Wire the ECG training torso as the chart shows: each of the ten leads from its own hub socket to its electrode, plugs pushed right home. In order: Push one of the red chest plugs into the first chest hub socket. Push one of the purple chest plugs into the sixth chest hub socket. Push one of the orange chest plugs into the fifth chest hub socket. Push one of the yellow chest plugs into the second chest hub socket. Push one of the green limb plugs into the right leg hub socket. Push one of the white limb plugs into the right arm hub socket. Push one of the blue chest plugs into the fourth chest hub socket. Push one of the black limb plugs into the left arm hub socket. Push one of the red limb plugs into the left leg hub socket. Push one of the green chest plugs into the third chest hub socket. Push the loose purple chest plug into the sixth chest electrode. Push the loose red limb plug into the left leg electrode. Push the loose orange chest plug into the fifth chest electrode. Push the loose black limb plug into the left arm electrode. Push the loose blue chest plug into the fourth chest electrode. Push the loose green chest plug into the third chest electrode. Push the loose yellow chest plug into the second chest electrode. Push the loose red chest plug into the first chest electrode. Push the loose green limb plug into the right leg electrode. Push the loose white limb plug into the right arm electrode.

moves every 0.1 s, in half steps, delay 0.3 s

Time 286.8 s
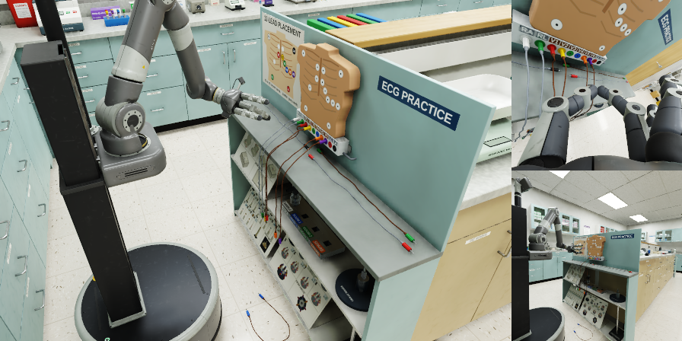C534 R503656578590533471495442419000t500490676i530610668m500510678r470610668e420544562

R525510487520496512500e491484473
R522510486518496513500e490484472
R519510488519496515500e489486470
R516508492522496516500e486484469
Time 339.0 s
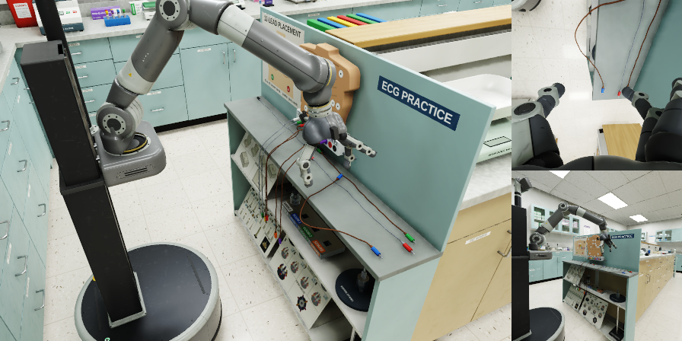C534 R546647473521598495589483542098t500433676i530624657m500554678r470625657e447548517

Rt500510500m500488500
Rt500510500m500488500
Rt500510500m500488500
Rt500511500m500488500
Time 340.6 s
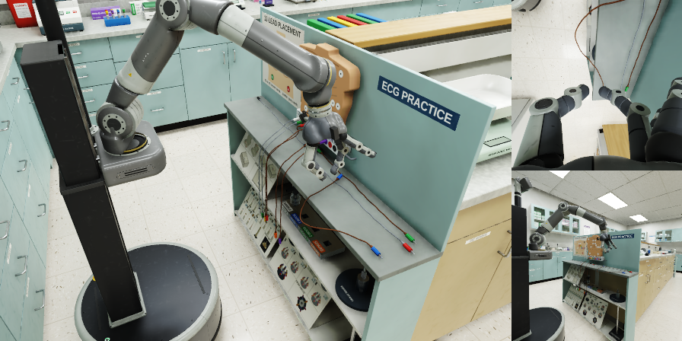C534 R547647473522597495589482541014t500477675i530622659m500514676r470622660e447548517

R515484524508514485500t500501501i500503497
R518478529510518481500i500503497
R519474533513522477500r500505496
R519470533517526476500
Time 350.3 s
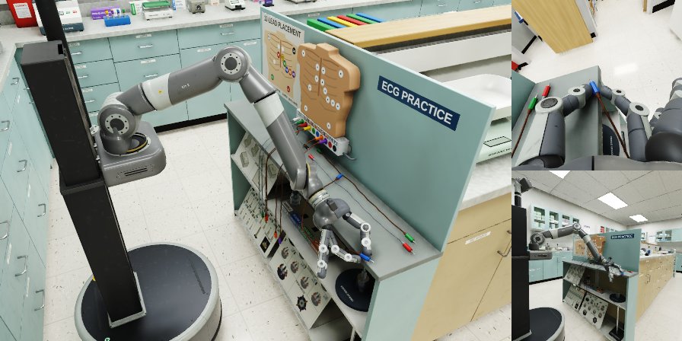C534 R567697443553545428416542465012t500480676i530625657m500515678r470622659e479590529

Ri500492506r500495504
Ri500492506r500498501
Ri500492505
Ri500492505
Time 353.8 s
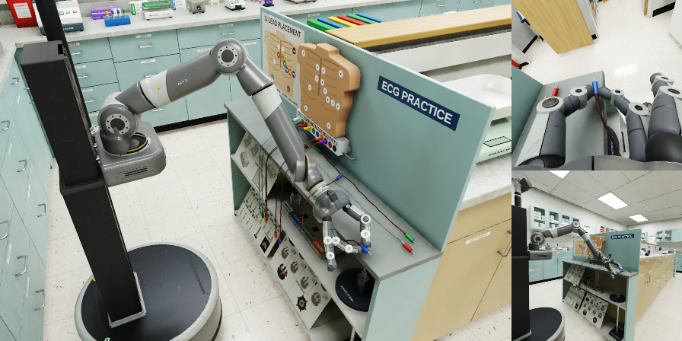C534 R567685446553544428416540462005t500484675i530599675m500512676r470602674e474580533

R501394529491498505500
R501394529494496505500
R501392527494498505500
R501392527491498505500
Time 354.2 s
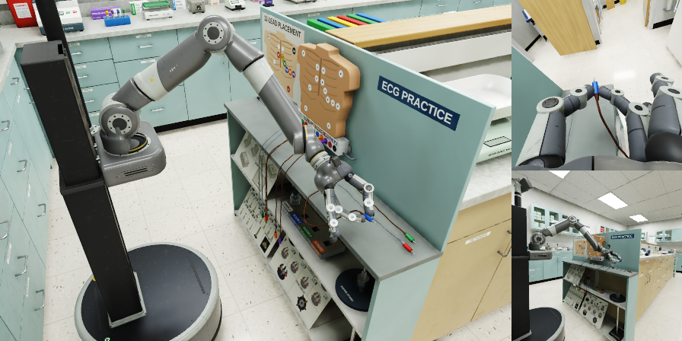C534 R568662452554542427416534457005t500484675i530599675m500512676r470602674e464566537

R504394529491496505500
R504394529491496505500
R501394529491498505500
R501394529491498505500
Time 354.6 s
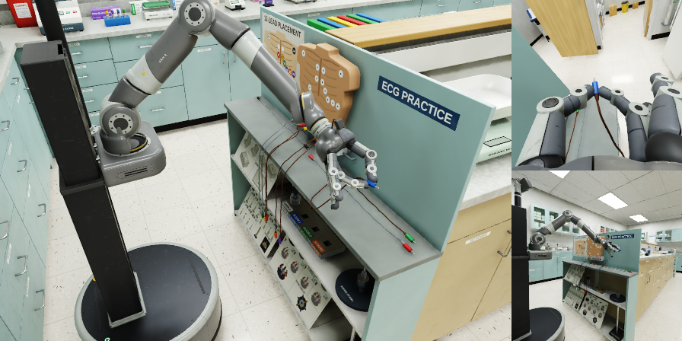C534 R568638459554540426416528453005t500484675i530599675m500512676r470602674e452553537

R501394527491496505500
R502394526494496505500
R501398524493498504500
R502412517493498504500
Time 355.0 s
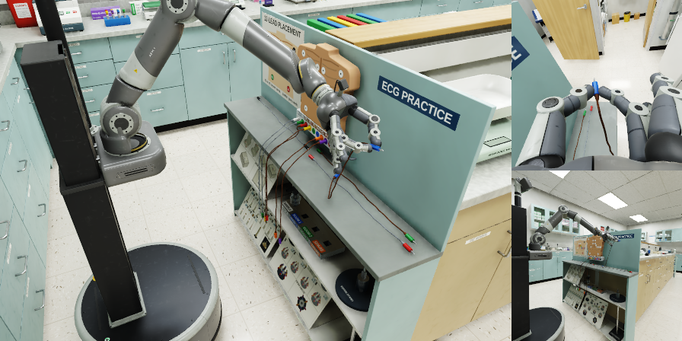C534 R568611466555537425417520449005t500484675i530599675m500512676r470602674e442545535

R501424511495498503500
R502430504495498503500
R501434502495498503500
R499434503496498502500
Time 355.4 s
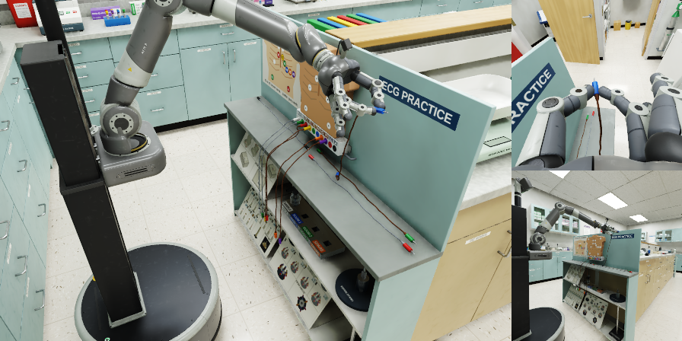C534 R568591470555535424417515446005t500484675i530599675m500512676r470602674e435541533

R497432499495498503500
R492434502493498504500
R483438507491496505500
R460446514489490508500
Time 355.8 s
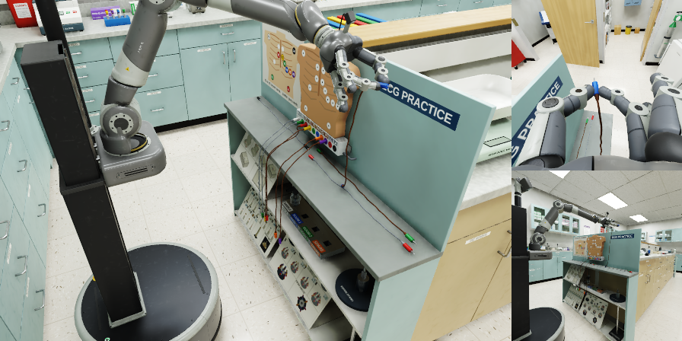C534 R568578470556534424418512445005t500484675i530599675m500512676r470602674e432539531

R436458520483488511500
R413472528478486514500
R403490535475482517500
R402508540476482519500
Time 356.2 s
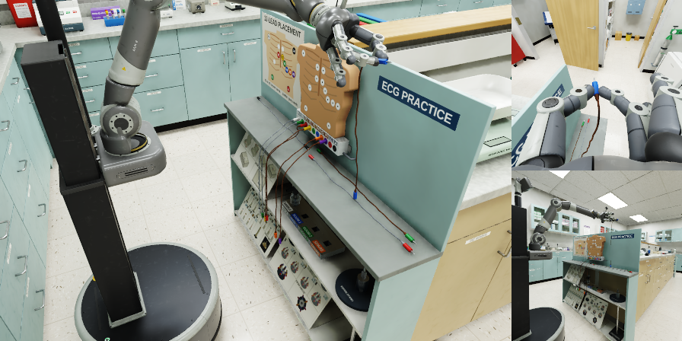C534 R562565472558531425420503440005t500484675i530599675m500512676r470602674e421534529

R409526546477484517500
R434554555482488514500
R456578559487492509500
R471592561490494507500
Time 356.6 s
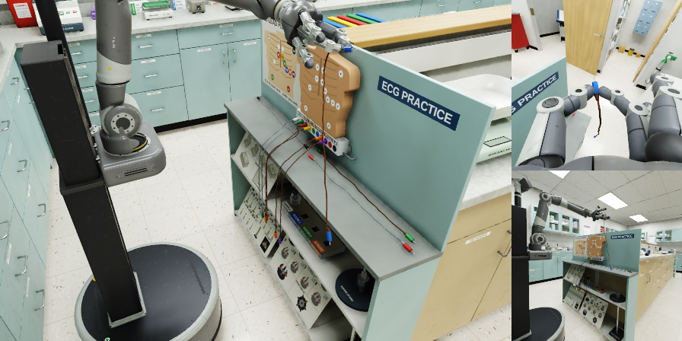C534 R541564481565525428430481431005t500484675i530599675m500512676r470602674e397529521

R476594562492494506500
R475592560491494505500
R477592560491492505500
R477592560492492506500
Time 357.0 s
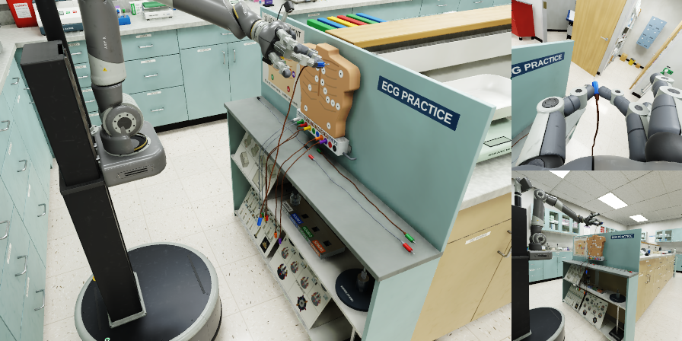C534 R531581494569522431437469428005t500484675i530599675m500512676r470602674e395529522

R476592558492494506500
R477590560491494505500
R476590558489494506500
R476590558489492506500
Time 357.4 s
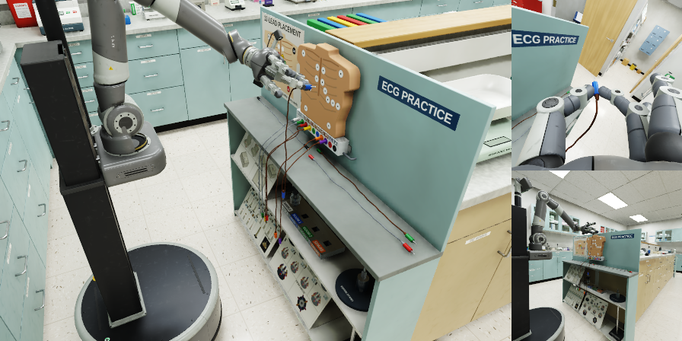C534 R525604509572519433443461427005t500484675i530599675m500512676r470602674e402530527

R476590558492492506500
R475590560492492506500
R475590560491494505500
R477590560491494505500
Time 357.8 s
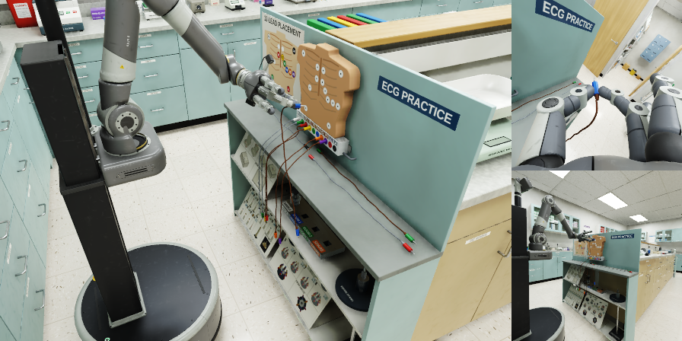C534 R520621520575517436448454428005t500484675i530599675m500512676r470602674e414533539

R477590560491492505500
R479590559489488506500t500527486m500464480r500506496
R482586559486484507500e546560575
R488574554483478507500e540556563
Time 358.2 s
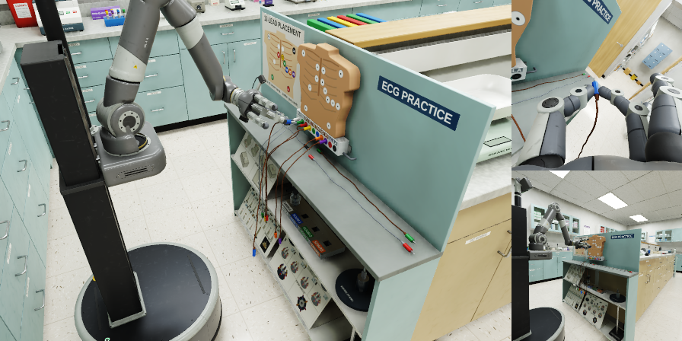C534 R515641534578515439454448428005t500484675i530599675m500512676r470602674e427543556

R493560547482472505500
R498546539480468504500
R502536535480466504500
R505534531482466505500
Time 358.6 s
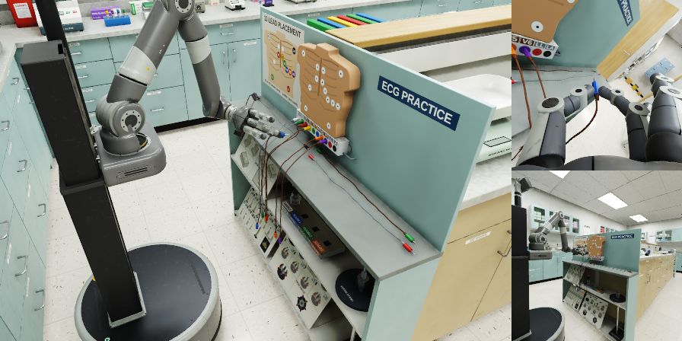C534 R512660548587511451469436430005t500484675i530599675m500512676r470603674e435556571

R505532531482468505500
R511532535480468504500
R520532537481468503500e528536510
R535530540483470502500
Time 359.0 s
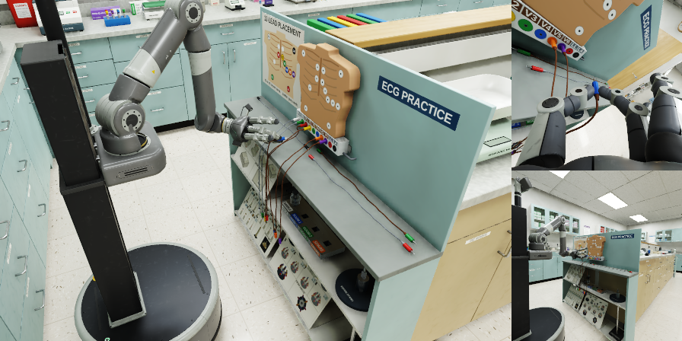C534 R512667555595508470486426434005t500484675i530599675m500512676r470603674e439564578

R552524543486474503500
R563518543488480504500
R568514539492486502500
R568510534
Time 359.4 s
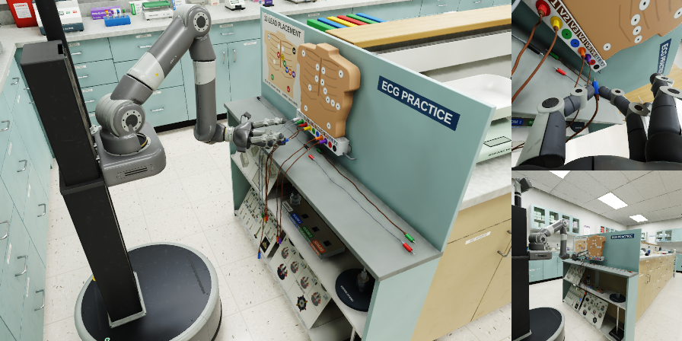C534 R519674564599507491501417444005t500484675i530599675m500512676r470603674e445572579

R566506531498496501500
R554500526t500526486m500462477
R541498517e513500486
R523498508
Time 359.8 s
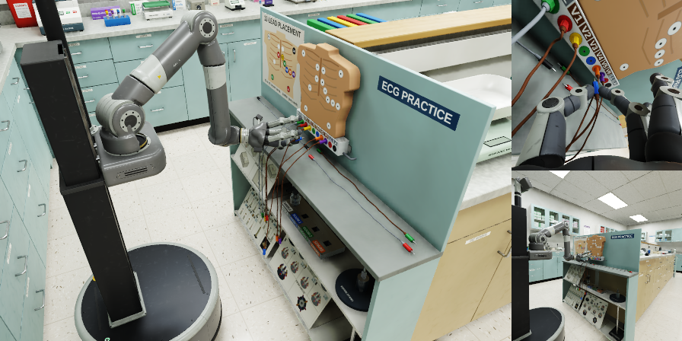C534 R533678573600508499506415448005t500484675i530599675m500512676r470603674e450575578

R508500503
hold
hold
hold
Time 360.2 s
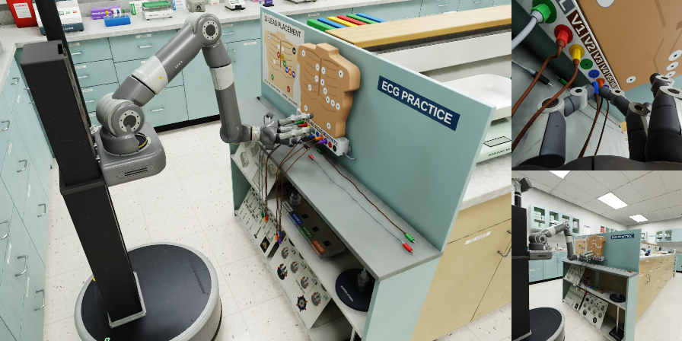C534 R541678577600508500507414449005t500484675i530599675m500512676r470603674e452575576

hold
Ri500509494r500507496
Ri500516490
Ri500516490
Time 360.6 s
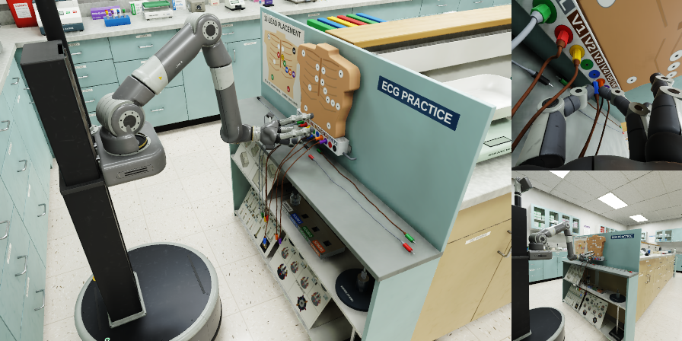C534 R541678577600508500507414449005t500484675i530599675m500512676r470603674e452575576

Ri500516489r500506496
Ri500511491r500506495
Rr500506495
Ri500506495r500506495
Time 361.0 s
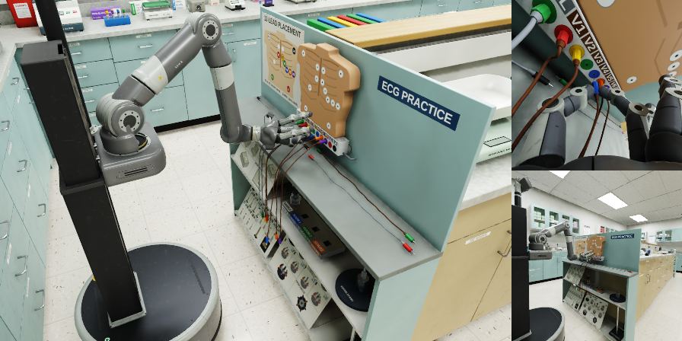C534 R541678577600508500507414449005t500484675i530616665m500512676r470607671e452575576

Rr500507495
hold
hold
hold
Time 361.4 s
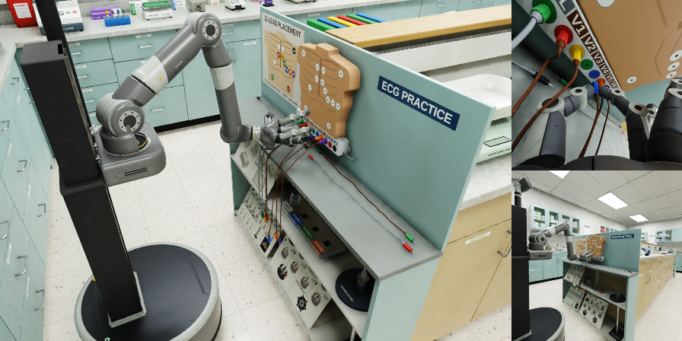C534 R541678577600508500507414449005t500484675i530624657m500512676r470609670e452575576

hold
hold
hold
hold
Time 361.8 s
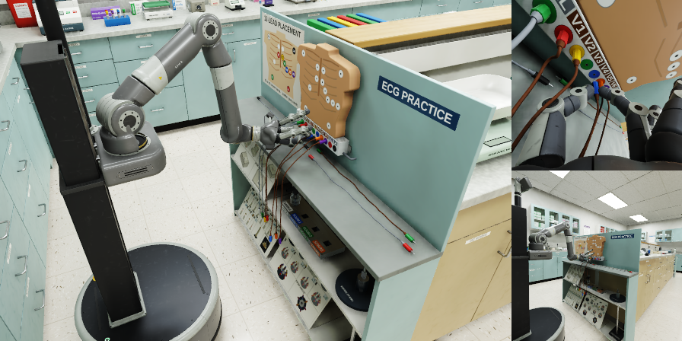C534 R541678577600508500507414449005t500484675i530626656m500512676r470614666e452575576

hold
hold
hold
hold
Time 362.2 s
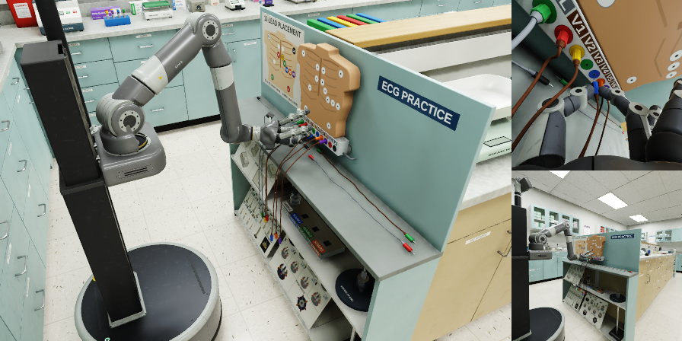C534 R541678577600508500507414449005t500484675i530626656m500512676r470614666e452575576

hold
hold
R503498501
R506498503
